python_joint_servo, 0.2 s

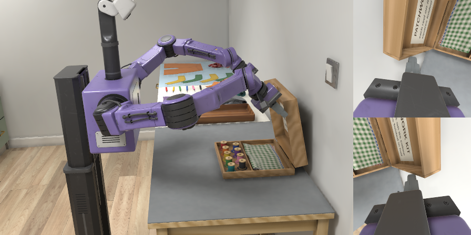R joints 107 40 82 92 -90 -68 -15, 676 -127 269, 70 17 -69, 70 1 71, 0. L joints 126 46 58 97 -83 -53 -22, 669 205 268, 71 -15 -69, -70 -2 -71, 0. Torso joints 669. Base. Camera 309 -1480 762, -2 94 -34, 100 0 -5
right.servo_j([1.873, 0.691, 1.428, 1.611, -1.571, -1.181, -0.268])
right.gripper.move(0.000)
left.servo_j([2.202, 0.806, 1.005, 1.686, -1.451, -0.926, -0.385])
left.gripper.move(0.000)
torso.move(0.669)
base.move(0.000, 0.000, 0.000)

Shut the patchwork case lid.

right.servo_j([1.889, 0.743, 1.409, 1.729, -1.589, -1.187, -0.203])
left.servo_j([2.239, 0.857, 0.980, 1.801, -1.490, -0.931, -0.322])
